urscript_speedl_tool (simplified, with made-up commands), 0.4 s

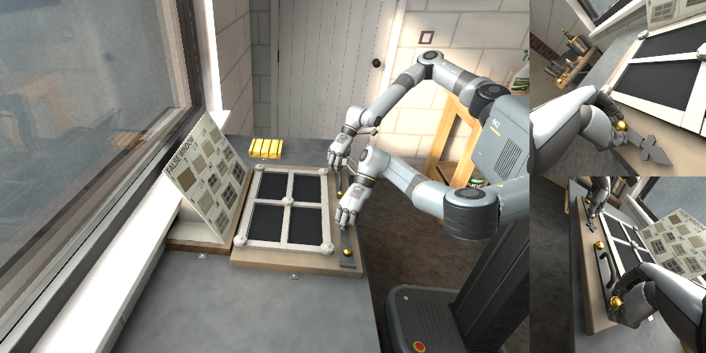R 298 690 1059, -1 100 -1, -74 -2 -67, 21, tips 17 28 123, 25 66 124, 6 65 125, -13 40 67. L 253 691 734, 0 100 0, 62 0 78, 21, tips 16 -28 124, 25 -65 125, 6 -65 124, -13 -40 67. Base. Camera 718, -1 57 82, 100 1 0

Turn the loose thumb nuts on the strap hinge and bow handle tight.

right: speedl(in_tool([0.000, 0.000, 0.000, 0.02, -0.01, 0.43]), a=5)
right: rq_move(248)
right: set_thumb([0.007, 0.057, -0.019])
right: set_index([-0.003, -0.024, -0.007])
right: set_middle([0.000, -0.027, -0.011])
right: set_ring([0.000, 0.000, -0.008])
left: speedl(in_tool([0.000, 0.000, 0.000, 0.00, 0.00, 0.43]), a=5)
left: rq_move(252)
left: set_thumb([0.008, -0.070, -0.029])
left: set_index([-0.004, 0.032, -0.012])
left: set_middle([0.000, 0.028, -0.014])
left: set_ring([0.000, 0.000, -0.008])
set_base([0.000, 0.000, 0.000])
